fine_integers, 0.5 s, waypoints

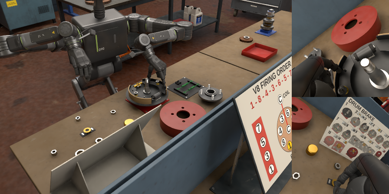R 419 -264 1040, 0 1 -100, 100 -2 0, 0, tips 14 39 124, 17 51 125, 6 44 68, -10 41 61, -21 40 55. L 461 98 910, 3 2 -100, -96 -29 -3, 60, tips 20 6 125, 20 -96 126, 6 -43 74, -10 -41 66, -22 -39 59. Base. Camera 1410 -584 1639, -69 44 -58, 55 83 -3
41878,-26384,103960,-22441,-21927,-52,0,1437,3940,12381,1745,5089,12510,635,4351,6846,-961,4101,6101,-2105,3997,5479,46066,9787,91006,-24967,18552,-225,6037,1979,579,12458,2036,-9577,12600,640,-4339,7441,-969,-4054,6578,-2172,-3908,5929,0,0,0

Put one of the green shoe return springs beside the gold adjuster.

41806,-26117,104062,-22456,-21947,-36,0,1543,4303,12251,1761,4814,12421,632,4351,6861,-971,4113,6101,-2069,3999,5456,49102,18171,94205,-25010,19436,-920,5070,1486,578,12430,1492,-7476,12577,637,-4359,7384,-970,-4056,6592,-2157,-3909,5934,9,32,21
